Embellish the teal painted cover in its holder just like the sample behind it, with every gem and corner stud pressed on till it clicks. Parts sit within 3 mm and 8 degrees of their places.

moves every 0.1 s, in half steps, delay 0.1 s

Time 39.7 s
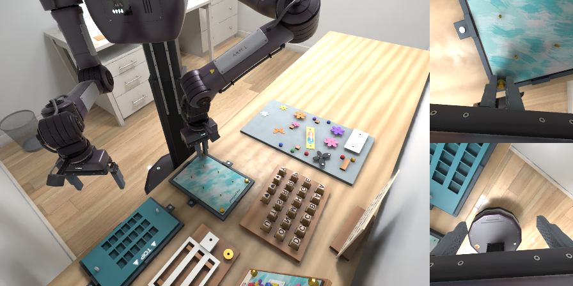C546 R411637343500600500400500500110e392603429 L479657387500600500413500450013e543550397

hold
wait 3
L499504502
L499508502
L499512502
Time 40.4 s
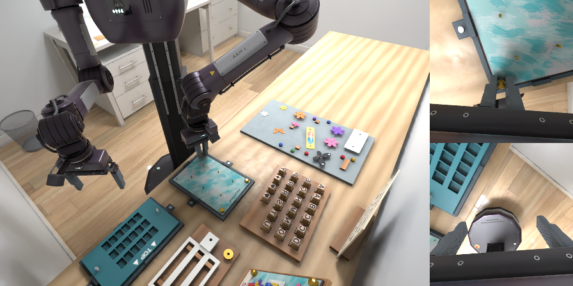C546 R411637343500600500400500500110e392603429 L479658387500600500413500450013e543551397

L499514502
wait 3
L499506502
L499500502500500500510
hold
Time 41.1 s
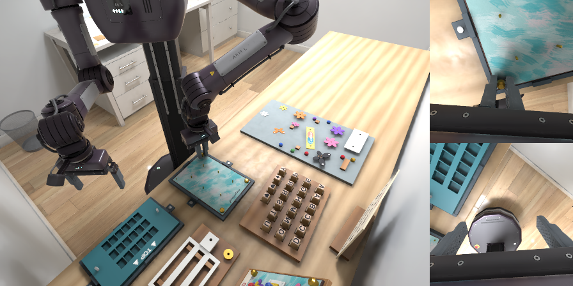C546 R411637343500600500400500500110e392603429 L479658387500600500413500450013e543551397

hold
hold
hold
L497498501
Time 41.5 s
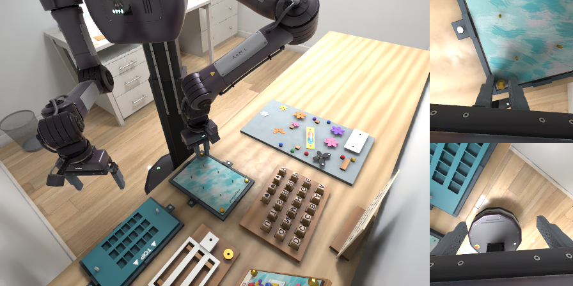C546 R411637343500600500400500500110e392603429 L480658387500600500413500450023e543551398

L497494501
L499478502500498500500
L505462503500496500500
L529450504498490499500
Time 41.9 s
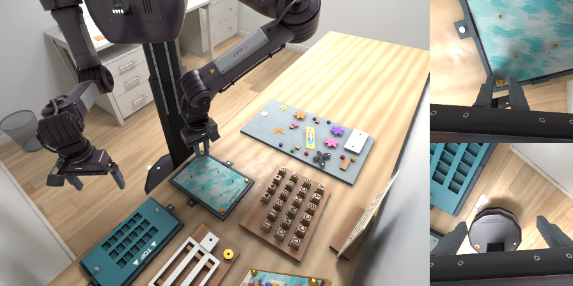C546 R411637343500600500400500500110e392603429 L480654387500600500414500449023e544549398

L557450507500484500534
L588464509500478500500
L609478511500476500500
L615490511500476500500
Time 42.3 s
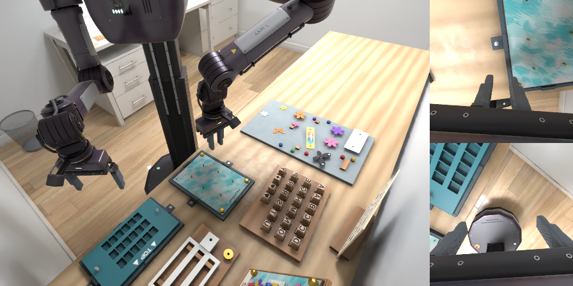C546 R411637343500600500400500500110e392603429 L498646388500600500423499436040e559542415

L616498510501474498500
L616500510501474498500
L615498511500476500500
L617498512500476500500
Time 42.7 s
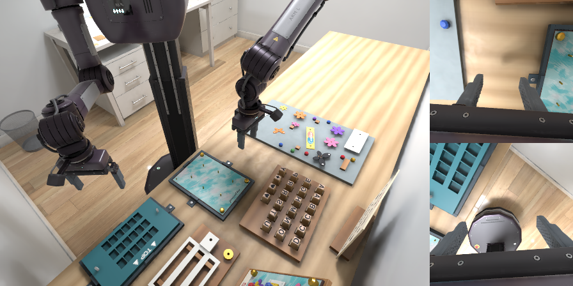C546 R411637343500600500400500500110e392603429 L525645390500600500437500423057e567537437

L617498512500474500500
L618498511498474499500
L618498511499476497500
L615500511501476498500
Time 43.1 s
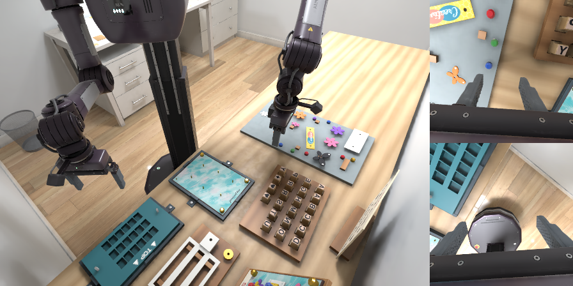C546 R411637343500600500400500500110e392603429 L551645392500600500453500412057e569534451

L616498510500474500500
L614498509500476500500e498502513
L609500511500476500500e497504501
L598500510499478497500e498504490
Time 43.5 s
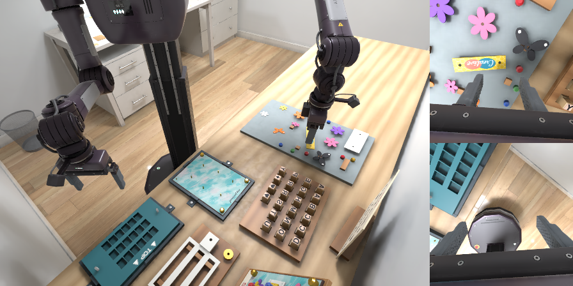C546 R411638343500600500400500500110e392604429 L577646394499600500471500404057e569533455

L584504507499482497500e498502481
L562514507500486500500e498506472
L544520507500488500500
L523522503499492497500
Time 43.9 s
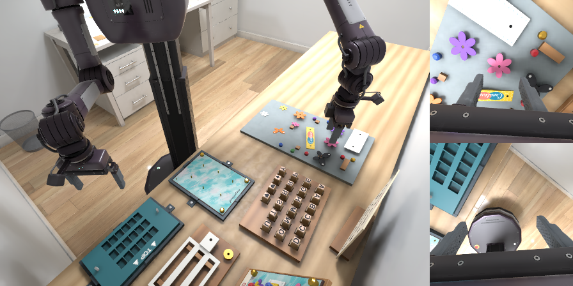C546 R411637343500600500400500500110e392603429 L593649395499600500482500402057e569534451

L504522505
L496512503
L497502501500500500500
hold
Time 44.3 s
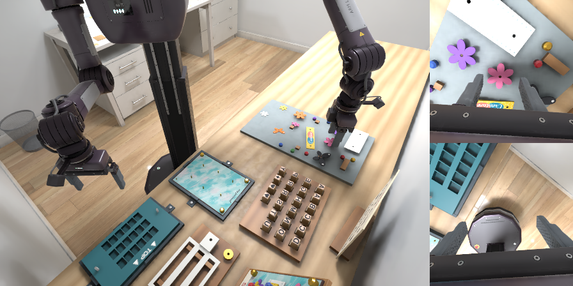C546 R411637343500600500400500500110e392603429 L593652395500600500484500401057e569535448

L498498504
hold
L497504505
L497510505
L498512504
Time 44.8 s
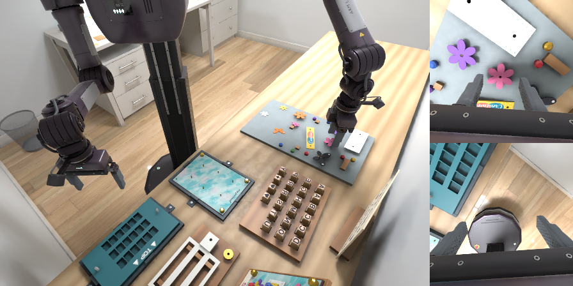C546 R411637343500600500400500500110e392603429 L593653396500600500484500401057e569535448

L499510502
L497510501
L497508501
L497506501
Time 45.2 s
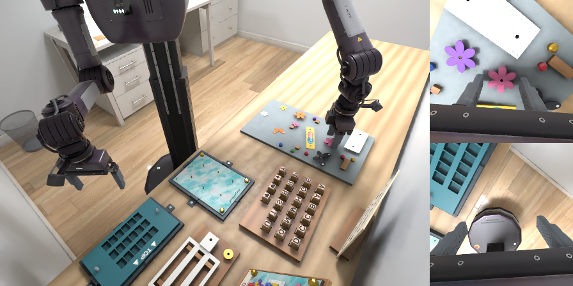C546 R411637343500600500400500500110e392603429 L593656396500600500484500401057e568536446

L498504504
hold
hold
L497498501500498500483
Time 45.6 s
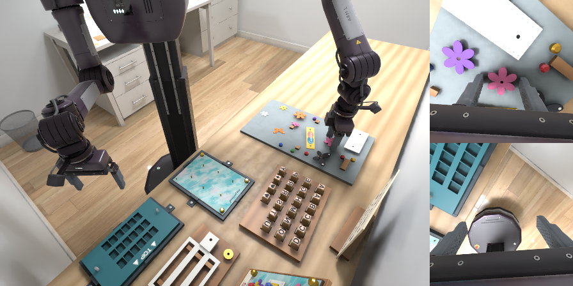C546 R411637343500600500400500500110e392603429 L593657396500600500484500401057e568536446

hold
hold
hold
hold
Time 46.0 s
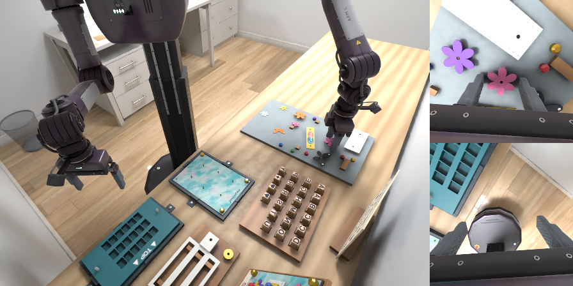C546 R411637343500600500400500500110e392603429 L593657396500600500485500401044e568536446

hold
hold
L499496502498500499495
hold
hold
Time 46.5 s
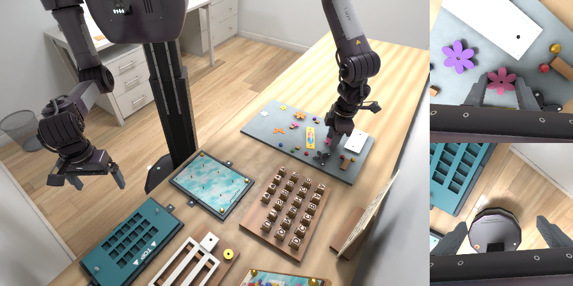C546 R411637343500600500400500500110e392603429 L594657396500600500484500401043e568536446

hold
L495476502
L489456499
L462448487
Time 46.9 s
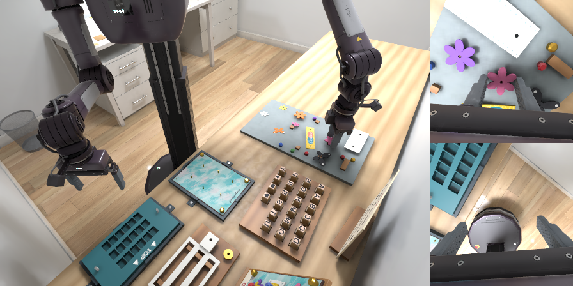C546 R412637343500600500400500500110e392603429 L593653395500600499485499401043e569535449

L429452473
L403468462
L386484455502500501500
L380494453
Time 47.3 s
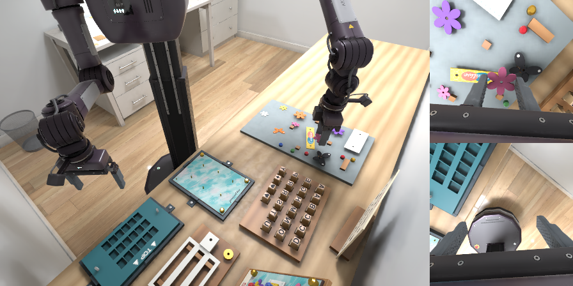C546 R411637343500600500400500500110e392603429 L573645387500600500484500401043e569534449

L381498451
Re500498496 L380498453e492506431
L380498453
L381496451
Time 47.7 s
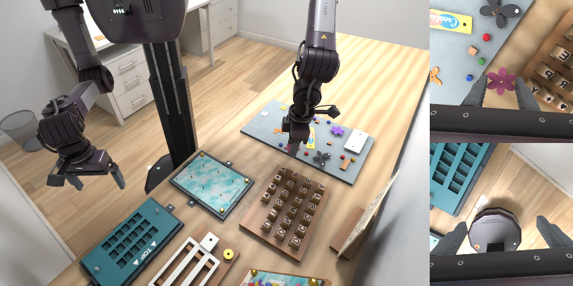C546 R412637343500600500400500500110e392603429 L547645376500600500485500401043e567536435

L380500457
L380500453
L385500453
L395504460e450512412
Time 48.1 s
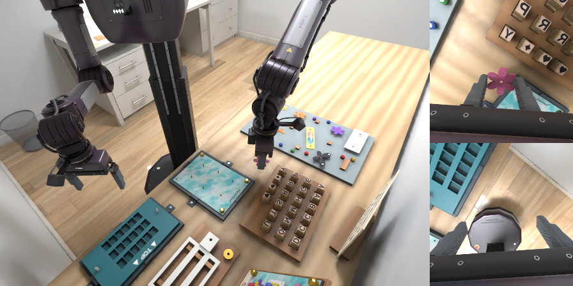C546 R411637343500600500400500500110e392603429 L521646365500600500484500401043e560539416

L408512465
L430524474
L454534484
L479534494
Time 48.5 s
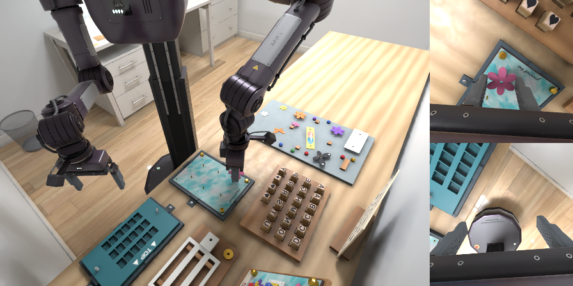C546 R411637343500600500400500500110e392603429 L505651359500600500484500401043e550543403

L494528499
L499514502
hold
hold
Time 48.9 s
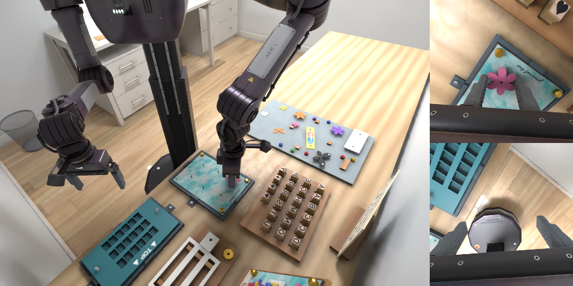C546 R412637343500600500400500500110e392603429 L504655358500600500485500401043e549545402

L497498501500498500500
hold
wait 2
L496500503
L496502503
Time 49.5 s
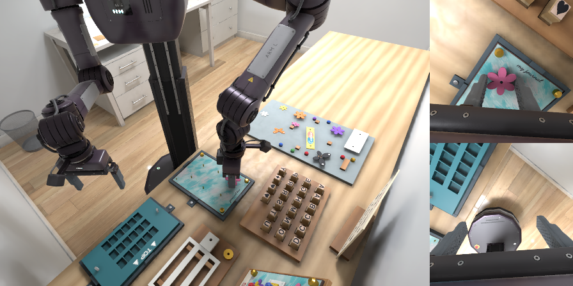C546 R411637343500600500400500500110e392603429 L504655358500600500485500401043e549545402

L497504501
L497506501
L499508502
L499506502
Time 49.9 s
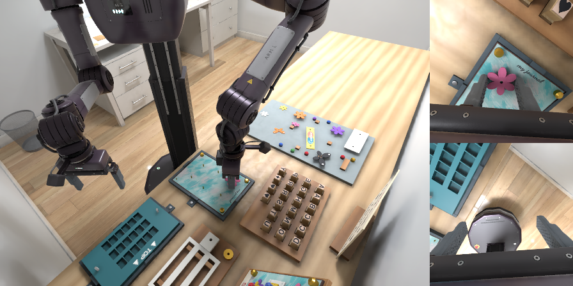C546 R411637343500600500400500500110e392603429 L504657358500600500485500401043e548546401

L499506502
L499506502
L498504504
hold
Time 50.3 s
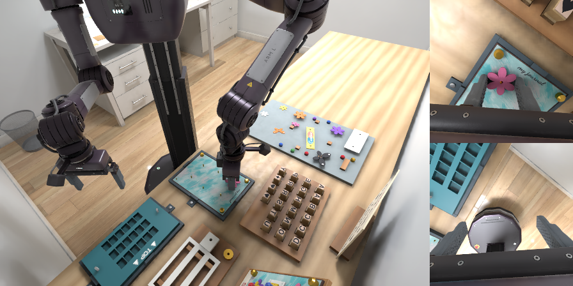C546 R411637343500600500400500500110e392603429 L504659358500600500485500401043e548547401

hold
hold
L499498502500500500510
L499498502500500500509
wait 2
